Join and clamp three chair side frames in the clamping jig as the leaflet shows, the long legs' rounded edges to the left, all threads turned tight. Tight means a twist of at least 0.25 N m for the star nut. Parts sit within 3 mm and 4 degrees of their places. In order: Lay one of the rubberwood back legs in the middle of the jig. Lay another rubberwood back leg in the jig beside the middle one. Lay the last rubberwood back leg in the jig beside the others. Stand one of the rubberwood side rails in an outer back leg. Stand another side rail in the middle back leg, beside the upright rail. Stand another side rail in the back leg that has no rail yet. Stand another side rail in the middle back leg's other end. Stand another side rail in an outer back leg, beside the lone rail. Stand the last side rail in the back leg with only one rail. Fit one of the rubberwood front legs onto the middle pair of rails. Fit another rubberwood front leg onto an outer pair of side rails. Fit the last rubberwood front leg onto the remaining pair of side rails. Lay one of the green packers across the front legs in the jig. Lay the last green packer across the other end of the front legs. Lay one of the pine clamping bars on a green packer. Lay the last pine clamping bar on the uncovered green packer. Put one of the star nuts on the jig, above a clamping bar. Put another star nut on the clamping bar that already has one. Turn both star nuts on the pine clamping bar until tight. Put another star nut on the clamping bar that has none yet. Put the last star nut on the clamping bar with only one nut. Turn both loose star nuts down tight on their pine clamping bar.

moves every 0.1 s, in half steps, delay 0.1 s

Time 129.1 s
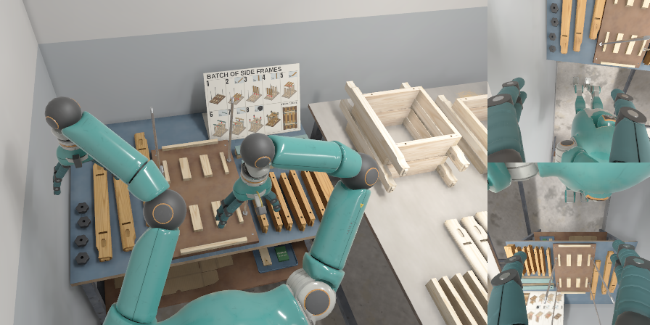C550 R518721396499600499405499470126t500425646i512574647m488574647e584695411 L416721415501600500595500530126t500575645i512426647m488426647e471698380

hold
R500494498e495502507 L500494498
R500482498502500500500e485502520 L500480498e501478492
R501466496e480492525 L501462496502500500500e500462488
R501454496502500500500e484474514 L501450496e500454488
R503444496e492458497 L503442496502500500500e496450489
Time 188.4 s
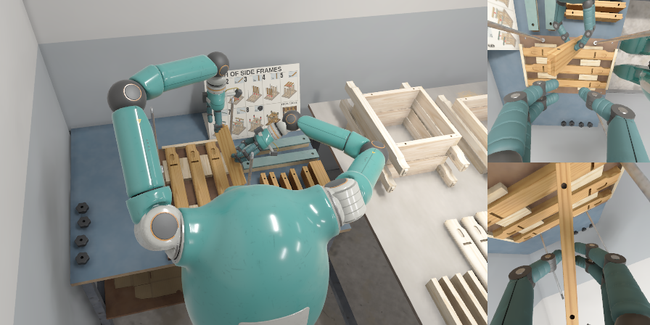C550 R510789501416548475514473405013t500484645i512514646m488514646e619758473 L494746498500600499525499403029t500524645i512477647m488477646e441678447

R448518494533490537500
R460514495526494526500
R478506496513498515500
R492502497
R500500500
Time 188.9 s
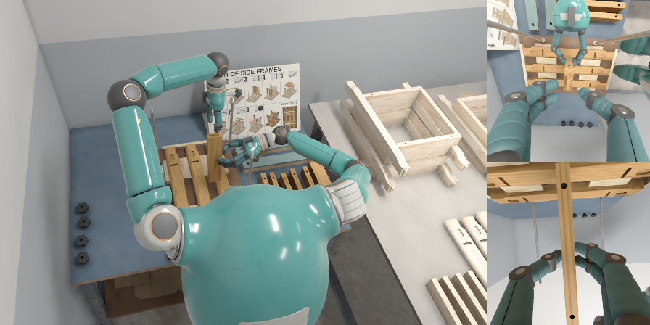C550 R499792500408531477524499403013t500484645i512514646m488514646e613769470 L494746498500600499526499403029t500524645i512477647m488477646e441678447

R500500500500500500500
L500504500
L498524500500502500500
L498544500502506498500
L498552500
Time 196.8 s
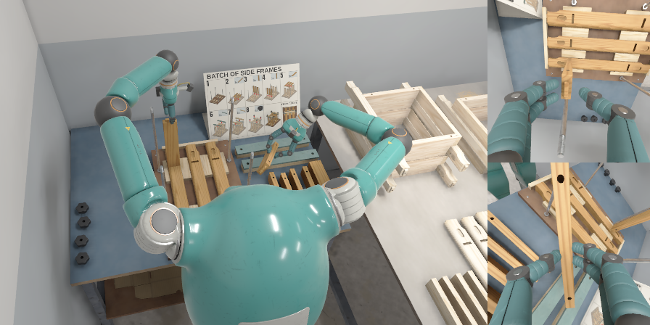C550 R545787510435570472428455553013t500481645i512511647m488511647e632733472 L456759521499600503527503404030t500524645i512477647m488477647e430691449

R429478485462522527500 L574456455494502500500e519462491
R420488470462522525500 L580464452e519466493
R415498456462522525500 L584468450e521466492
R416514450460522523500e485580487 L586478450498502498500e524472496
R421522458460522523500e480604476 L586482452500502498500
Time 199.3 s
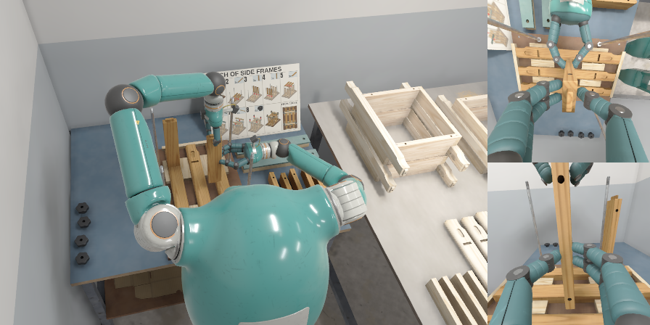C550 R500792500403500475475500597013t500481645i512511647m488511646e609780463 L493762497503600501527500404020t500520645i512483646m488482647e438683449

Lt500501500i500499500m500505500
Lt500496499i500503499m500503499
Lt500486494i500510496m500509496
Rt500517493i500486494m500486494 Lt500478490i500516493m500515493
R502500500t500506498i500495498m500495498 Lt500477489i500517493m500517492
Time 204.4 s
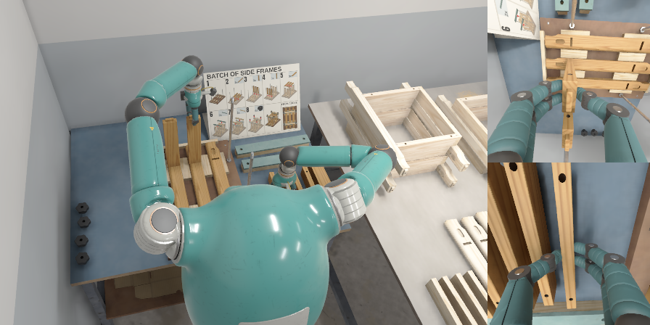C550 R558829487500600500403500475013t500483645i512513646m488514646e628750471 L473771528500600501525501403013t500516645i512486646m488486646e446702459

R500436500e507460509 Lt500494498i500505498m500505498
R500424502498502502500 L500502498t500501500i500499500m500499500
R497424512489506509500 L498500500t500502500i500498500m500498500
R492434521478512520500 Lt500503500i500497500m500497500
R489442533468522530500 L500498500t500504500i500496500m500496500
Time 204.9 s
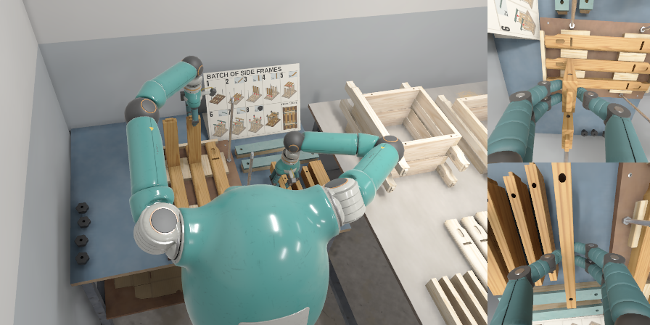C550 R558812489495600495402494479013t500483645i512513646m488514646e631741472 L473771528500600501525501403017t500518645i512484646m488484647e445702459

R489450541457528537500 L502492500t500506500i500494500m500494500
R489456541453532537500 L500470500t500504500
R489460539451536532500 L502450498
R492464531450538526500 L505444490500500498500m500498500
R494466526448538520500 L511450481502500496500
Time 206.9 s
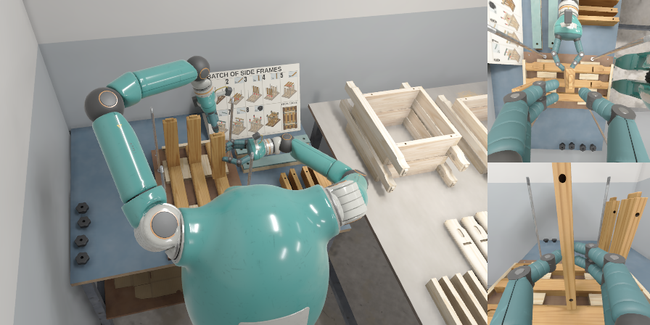C550 R501792501403502475475498597013t500484645i512513646m488514646e610779464 L493746498522597505526499403029t500524645i512478646m488477647e428681442

R493504491496500504500e491512491
hold
hold
R500502500 L502524498502498500500
L504546496502496500500
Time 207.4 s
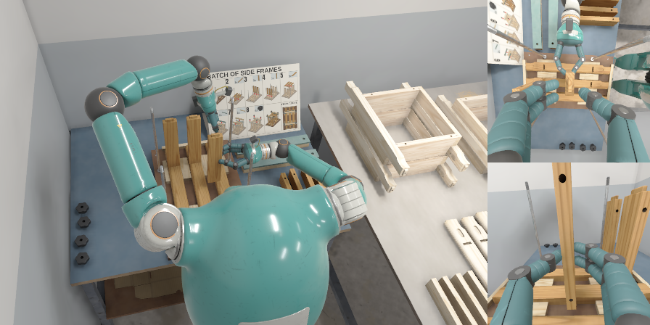C550 R500792500403500475475500597013t500484645i512513646m488514646e609781462 L493746498522597506526500403029t500524645i512478646m488477647e428681442

L504554498
L502548500
L500546498e501512508
L500540498t500497500i500503500m500504500
L502524500t500496500i500504500m500505500
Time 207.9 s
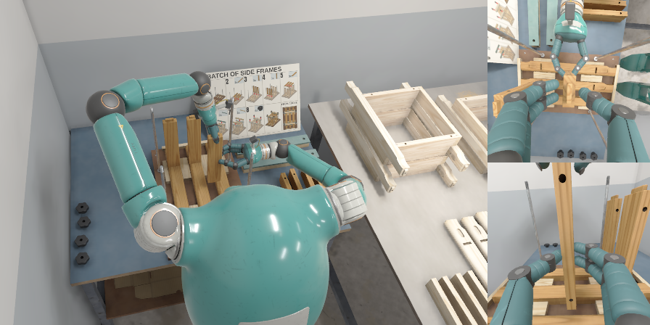C550 R500792500403500475475500597013t500484645i512513646m488514646e609781462 L494761498522597507527500404028t500523645i512478646m488478647e427686445

L500510500m500505500
L500504500t500496500i500504500m500505500
Lt500496500i500504500m500505500
Li500504500m500505500
Lt500496501i500504501m500502500
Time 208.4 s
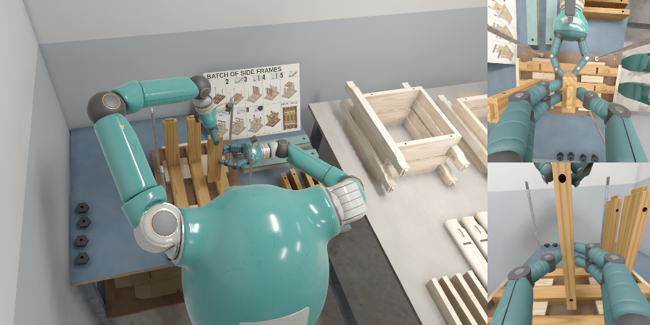C550 R500792500403500475475500597013t500484645i512513646m488514646e609781463 L494762498522597507527500404017t500518645i512483646m488484647e427686445

Lt500501500i500504500m500500499
Lt500496498i500503499m500505498
Rt500517493i500487495m500487495 Lt500487494i500509496m500512496
Rt500506498i500495499m500496499 Lt500478490i500515493m500517493
R502500500t500499500i500501500m500501500 Lt500477489i500516493m500517493
Rt500498500i500502500m500502500 L500500500i500516493m500517493
R508500503t500497500i500503500m500503500 Lm500518493
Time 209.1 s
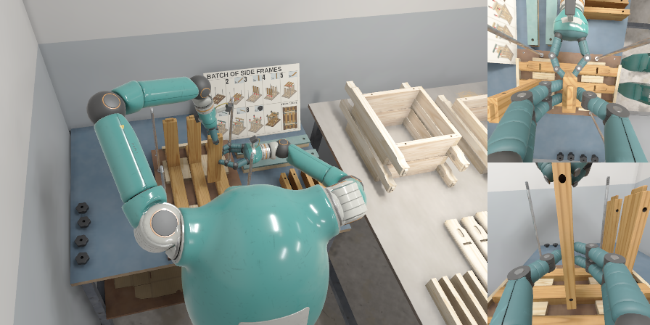C550 R500792500403500475475500597016t500482645i512515647m488515647e609781462 L494762498522597507527500404013t500516645i512486646m488486646e427686445

R531500508t500496500i500504500m500504500
R553502514502500498500t500492500i500509500m500508500
R559504512509498491500t500494500
R552504508517496481500t500501500i500502500m500502500
R542504501531492466500t500503500
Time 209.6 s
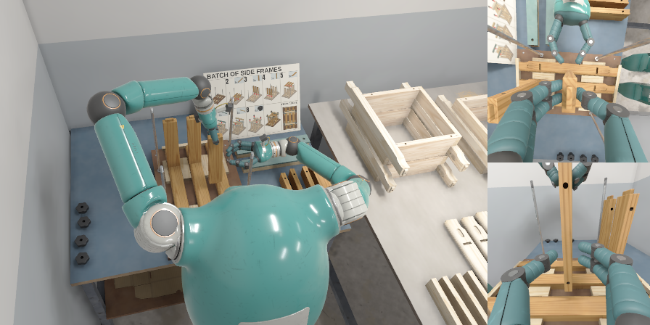C550 R511793502403506474474497597032t500474645i512523647m488523647e614778462 L494763498522597507527500404013t500516645i512486646m488486646e427686445

R536506495543486455500e547418536 L500498504
R535508495550480450500e537408541 L499494516
R536510495550476450500e523410538 L500492532
R536508495550472452500e511416535 L502490554
R537510493548468451500 L503492572500502498500
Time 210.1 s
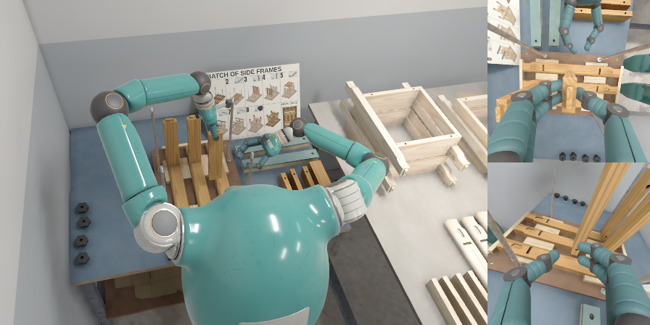C550 R521796501421554472452473584027t500477645i512521647m488521647e625758470 L494761503522597507527500404013t500516645i512486646m488486646e429687446

R543510489548464451500 L504498585
R551508488548460453500 L505504589
R564510481545456457500 L502512584
R578512472541452461500 L498518576502500502500
R589516467537448467500 L496518554
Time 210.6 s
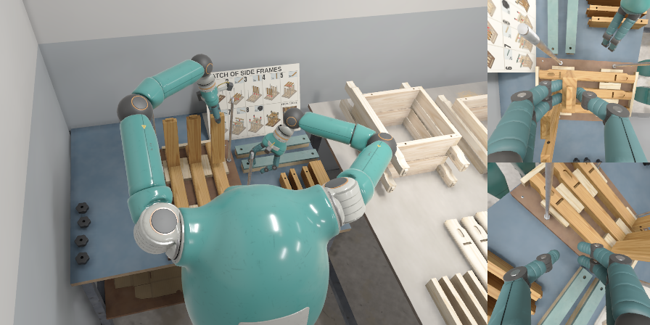C550 R536799498460590483416472546027t500477645i512521647m488521647e626741475 L494763525523597506526500403013t500516644i512486646m488486646e442697456

R597522463534446470500 L497512536
R597530463528444472500 L496506522
R593536469524444474500 L497504514
R578540476518450475500 L499504508502500500500
R564542481512458479500
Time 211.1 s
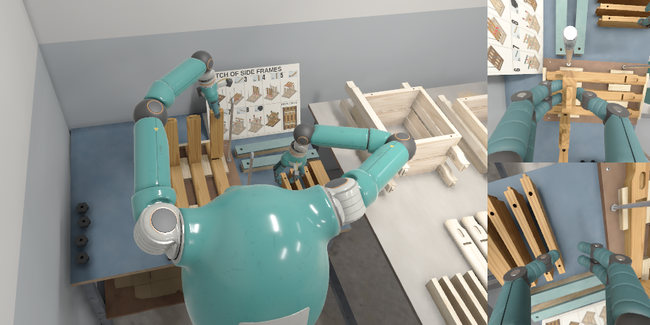C550 R562807489491600498401490492027t500477645i512521647m488521647e636733468 L494766533522597507526501403013t500516644i512486646m488486646e451704460

R539544489507472486500 L498498500
R518542495502488494500
R504526498500496498500 L500498500
R502510500
hold
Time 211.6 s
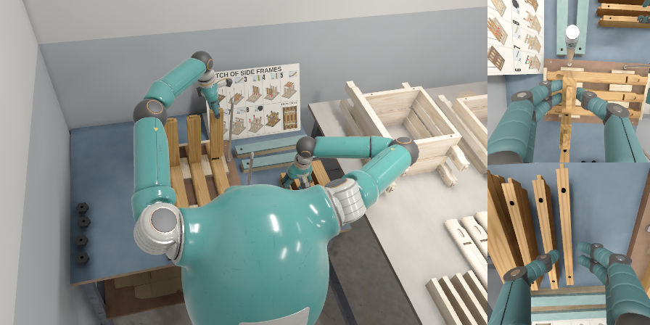C550 R570816487499600501403500474027t500477645i512521647m488521647e639735465 L494766533522597507526501403013t500516644i512486646m488486646e450704460

R500500500
R500502500 L500500500
R498518500498500498500e493504508 L500508500500500502500
R498534500 L500514500502502504500
R498540502 L500512500e504496500
R500540502 L500506500500500502500e504494500
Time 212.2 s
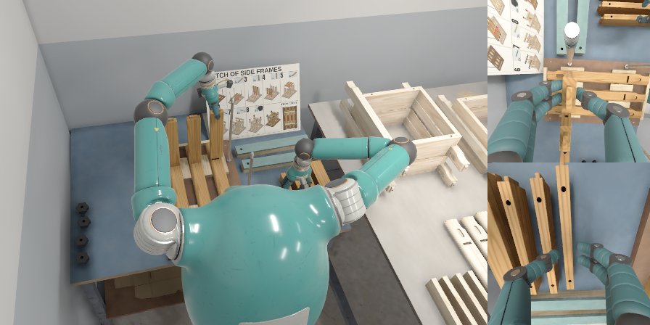C550 R570820487500600500403500474027t500477645i512521647m488521647e637737466 L494767533521598508525502403013t500516644i512486646m488486646e451705460

R500538500 L502504500
R500534500t500504500i500495499m500496500 L500510500
R500520500i500494499m500495500 L498506500
Rt500504500i500494500m500495500 L498510498
R500504500t500504500i500495500m500495500
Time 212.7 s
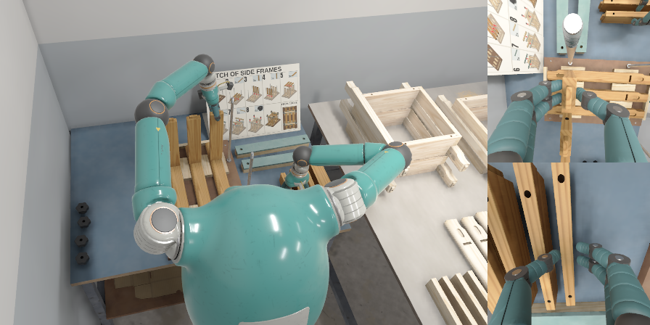C550 R570829487500600500403500474021t500480645i512518646m488519647e636742467 L494769533520598508525502403013t500516644i512486646m488486646e451705460

Rt500504500i500496500m500495500 Lt500480490i500517492
Rt500499500i500499500m500495500
R498502502t500504499i500497499m500497499
Rt500514494i500490496m500491496 L500508500
Rt500523489i500484493m500486493
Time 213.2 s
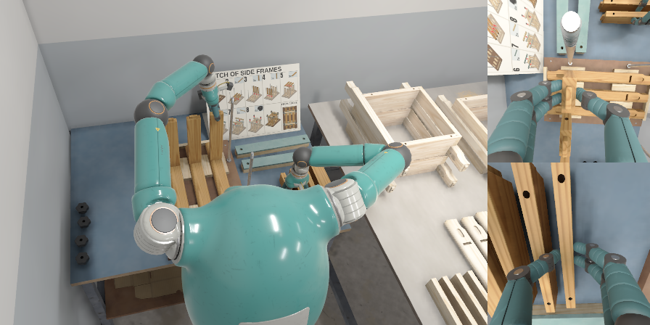C550 R570830487500600500403500474017t500480646i512514647m488514647e636743467 L494769533520598508526503403013t500516644i512486646m488486646e451705460

Rt500524489i500483493m500484493
hold
Ri500483493
Rm500483493
hold
R500498502
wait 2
L498500500
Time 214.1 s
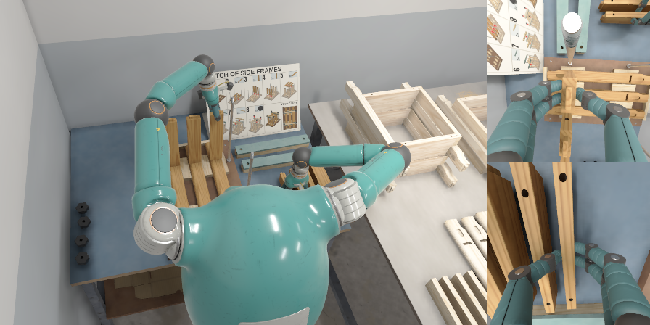C550 R570830487500600500403500474013t500484645i512514646m488514646e636743467 L494769533520598508526503403013t500516644i512486646m488486646e451705461

L498492500
L500492500
hold
hold
hold
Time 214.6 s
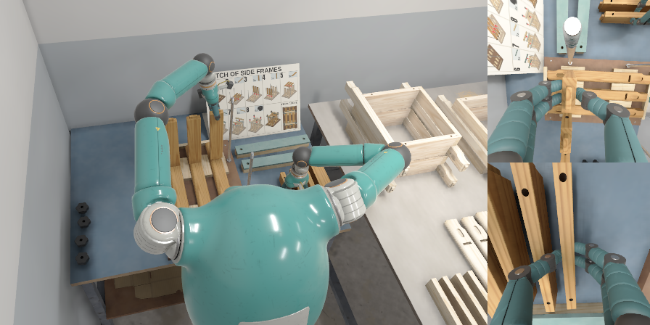C550 R570830488500600501403500474013t500484645i512514646m488514646e636743467 L494768533520598508525502403013t500516644i512486646m488486646e451704460

L500498500502500500500
L502498500502500502500
L500500498
L500504498
L500504500
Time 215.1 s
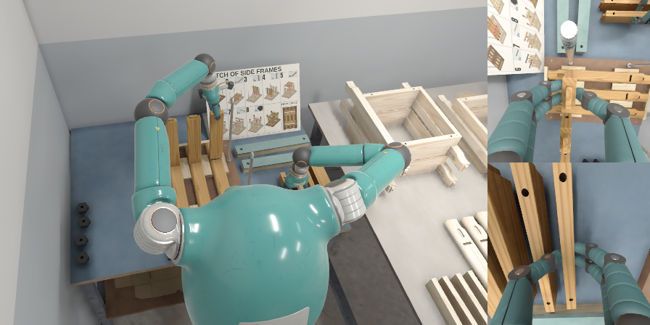C550 R570830487500600500403500474013t500484645i512514646m488514646e636743467 L494768533519598509525504403013t500516644i512486646m488486647e451704460

L500506500
L500504502
L498504502
L498502500
L498502496
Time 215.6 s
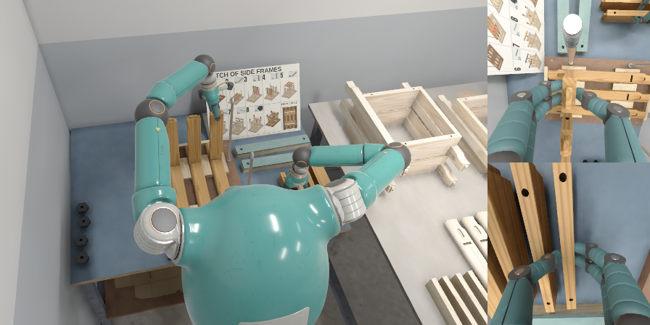C550 R570830487500600500403500474013t500484645i512514646m488514646e636743467 L494769533519598508525503403013t500516644i512486646m488486647e451704460

L500502496
L502502498t500480491
L504502500
L504502502
L500502502
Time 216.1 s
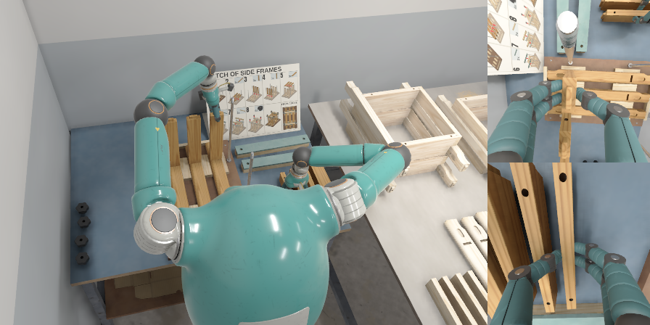C550 R570830487500600500403500474013t500484645i512514646m488514646e636743467 L494770533519598508525503403013t500516644i512486646m488486646e451705460

L498502500
hold
L498502500
hold
hold
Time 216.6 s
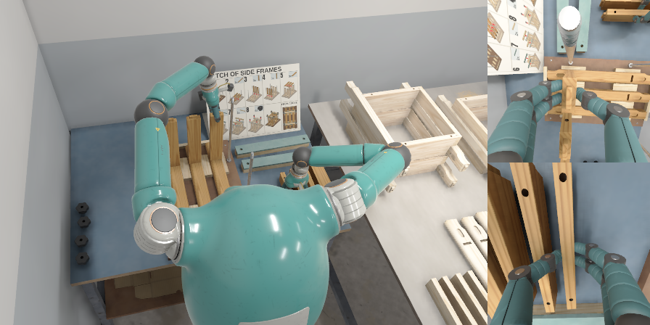C550 R570830487500600500403500474013t500484645i512514646m488514646e636743467 L494770533519598508525503403013t500516644i512486646m488486646e451705461

hold
L500504500
L500506500
L500508498
R500496500 L500506500t500485494i500513495m500514495
R500478500 L500504500t500495498i500505498m500505498
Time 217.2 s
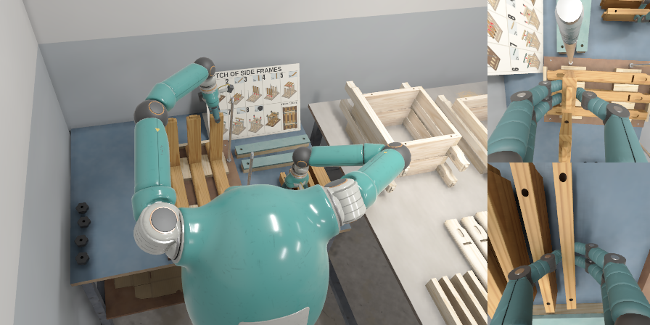C550 R570830487500600500403500474013t500484645i512514646m488514646e636743467 L494771533519598508525503403013t500516644i512486646m488486646e451706461

R500458500 L500502500t500501500i500499500m500499500
R500440500 Lt500502500i500498500m500498500
R500434500498502502500 L500500500t500503500i500497500m500497500
R491440515495508510500 Lt500504500i500496500m500496500
R480452531491516519500 L500492500t500506500i500494500m500493500
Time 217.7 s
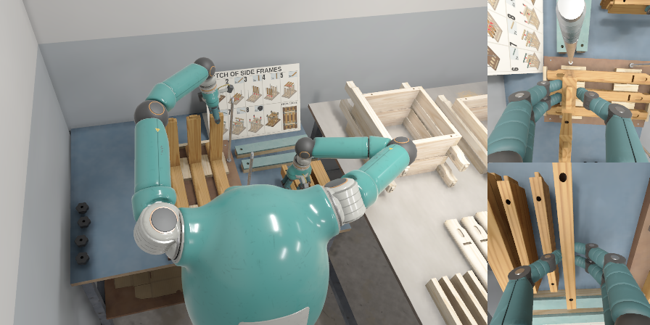C550 R569817488499600500403499475013t500484645i512514646m488514646e638736466 L494772533519598508525503403019t500519645i512483646m488483647e451706461

R466454548484528531500 L500472500t500503501
R455448561477538540500 L500450498t500502501m500496500
R447444568471540542500 L501444490
R439446568467542540500 L499448480500500502500e493458487
R431446561463542537500 L499448458497500508500
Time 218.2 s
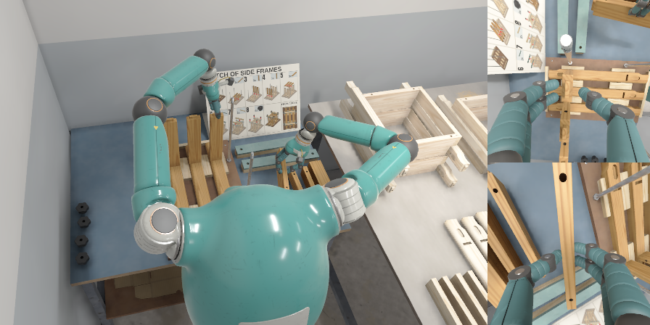C550 R558803502466593486406467509013t500484645i512514646m488514646e638733467 L494762532519598509526504403029t500524646i512477646m488477647e450701460

R426446553459542533500 L501444438495498510500
R421450538458540527500 L502452420493498512500
R414454524458538523500 L503462412493500514500
R410462503458536525500e466524520 L501470410493500514500e478444466
R409472487456536527500e477530510 L500478416493500514500e484450469
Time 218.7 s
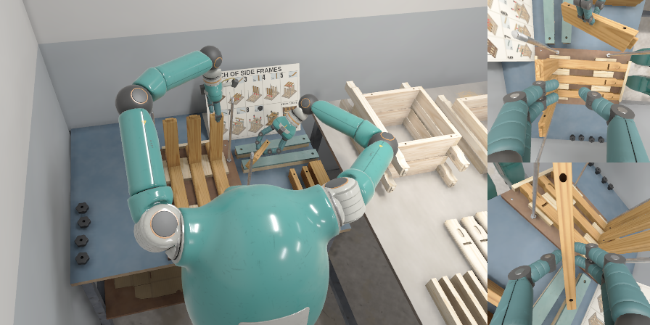C550 R533788513433569473432457560013t500484645i512514646m488514646e625741476 L494749510507600504526502403029t500524646i512477646m488477647e442683450

R412484473454536529500t500521490i500482492m500482492e484544499 L499484430493500512500e490462475
R418496466453532533500e489562487 L498490448493500510500
R428504467453528537500e488576477 L500492472
R436516471451524540500e482590471
R444522476451520540500e468598466 L500500500
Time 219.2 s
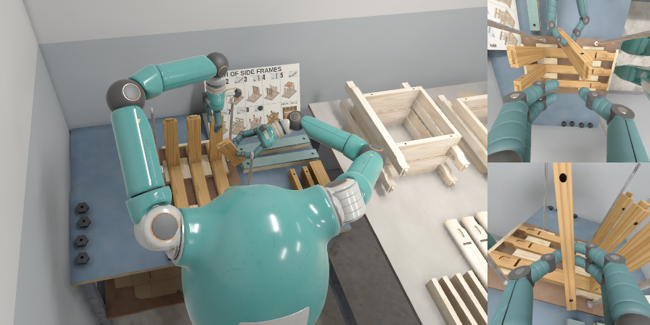C550 R511787505409531473465476590013t500484645i512514646m488514646e620758473 L494746498501600500526500403029t500524646i512477646m488477647e440677446

R445526478451514536500e453610454
R453522480460508529500e447598454
R463522483470504522500e451574462
R479512492483502513500e470540478
Re489514491
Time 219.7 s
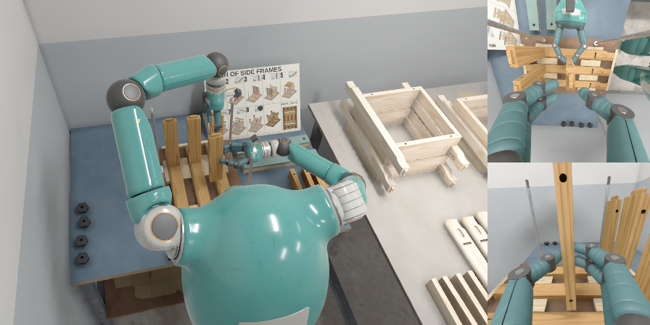C550 R500792500403501475475499597013t500484645i512514646m488514646e610778464 L494746498501600500526500403029t500524646i512477646m488477647e441677446

hold
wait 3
R500500498
hold
hold
R500500500
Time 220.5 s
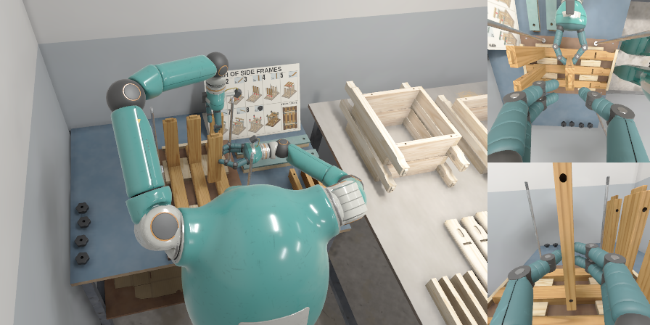C550 R500792500403500475475500597013t500484645i512514646m488514646e609780463 L494746498501600500526500403029t500524646i512477646m488477647e441677446

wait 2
L500524498500496500500
L502546496500492500500
L502554496500492498500
R500500500 L502550498
L500546500
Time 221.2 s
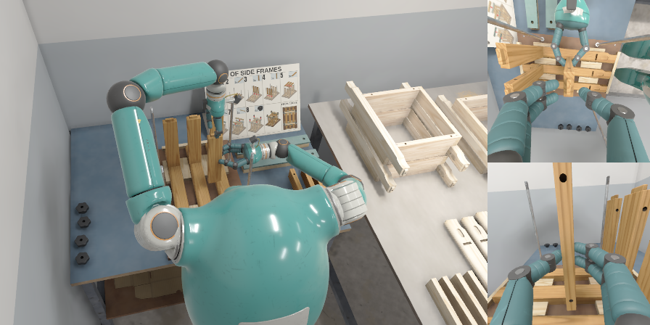C550 R500792500403500475475500597013t500484645i512514646m488514646e609780463 L494754498501600500530500405029t500524646i512477646m488477647e440680448

L500540500t500496500i500503501m500505500
L500526500t500495500i500504501
Lt500495500i500504500m500505500
L500502500t500495500i500506500m500506500
L500502500t500495500i500506500m500506500
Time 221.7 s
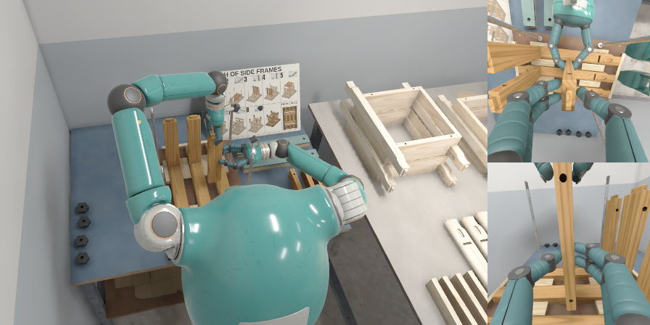C550 R500792500403500475475500597013t500484645i512514646m488514646e609780463 L494762498501600500531500405021t500519646i512480647m488481647e439684450

Lt500495500i500505500m500506500
L500502500t500499499i500501499m500502499
Lt500490496i500507497m500507497
Lt500482491i500513494m500514494
Rt500516493i500486494m500486494 Lt500476488i500518492m500518492
Rt500505498i500495498m500495498 Lm500518492
R502500500t500499500i500501500m500501500 Lt500478489i500517493
